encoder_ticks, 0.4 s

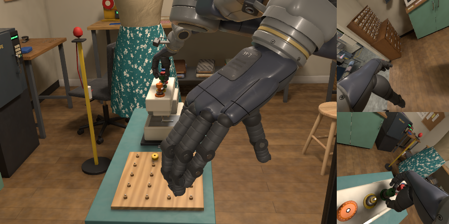R joints 87 91 -106 88 56 -55 69, 452 -563 247, 0 0 -100, 62 -78 0, 39, tips 14 20 124, 24 73 125, 7 74 126, -10 40 64, -22 40 56. L joints -3 106 73 106 -72 -100 -83, 379 469 451, 0 0 -100, -96 -29 0, 96, tips 15 12 123, 21 -106 124, 4 -106 125, -13 -107 122, -28 -104 102. Torso joints 670. Base. Camera 437 805 661, 0 -92 -39, -100 2 -4
3033,3079,841,3052,2680,1421,2833,39,14,20,124,24,73,125,7,74,126,-10,40,64,-22,40,56,2013,3249,2876,3255,1224,916,1102,96,15,12,123,21,-106,124,4,-106,125,-13,-107,122,-28,-104,102,670,0,0,2048

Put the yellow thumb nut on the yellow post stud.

3033,3084,846,3054,2687,1417,2828,39,14,20,124,24,73,125,7,73,126,-10,40,66,-22,40,58,2013,3249,2876,3255,1224,916,1102,96,15,12,123,21,-106,124,4,-106,125,-13,-107,122,-28,-104,102,670,0,0,2048
